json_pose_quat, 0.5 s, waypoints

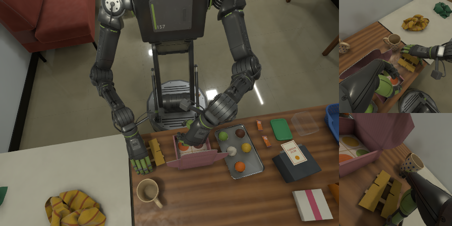R 565 -165 31, 2 1 -100, 95 30 2, 96, tips 15 -31 111, 21 125 111, 4 125 113, -13 126 109, -29 121 88. L 526 8 201, -53 -33 -78, -84 32 44, 23, tips 15 -28 125, 24 -65 125, 6 -66 125, -10 -40 66, -21 -39 60. Base. Camera 795 -14 876, -45 -3 -89, 5 100 -6
{"right": {"position": [0.565, -0.165, 0.031], "rotation": [0.007, 0.591, 0.806, 0.009], "gripper": 0.096, "thumb": [0.015, -0.031, 0.111], "index": [0.021, 0.125, 0.111], "middle": [0.004, 0.125, 0.113], "ring": [-0.013, 0.126, 0.109], "little": [-0.029, 0.121, 0.088]}, "left": {"position": [0.526, 0.008, 0.201], "rotation": [0.329, 0.581, -0.743, -0.038], "gripper": 0.023, "thumb": [0.015, -0.028, 0.125], "index": [0.024, -0.065, 0.125], "middle": [0.006, -0.066, 0.125], "ring": [-0.010, -0.040, 0.066], "little": [-0.021, -0.039, 0.060]}, "base": [0.000, 0.000, 0.000]}

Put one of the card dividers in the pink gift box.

{"right": {"position": [0.563, -0.164, 0.003], "rotation": [0.007, 0.592, 0.806, 0.009], "thumb": [0.015, -0.032, 0.111], "index": [0.021, 0.124, 0.112], "ring": [-0.013, 0.125, 0.109], "little": [-0.029, 0.122, 0.088]}, "left": {"rotation": [0.328, 0.581, -0.743, -0.039], "middle": [0.007, -0.065, 0.125], "ring": [-0.010, -0.040, 0.067], "little": [-0.021, -0.039, 0.059]}}
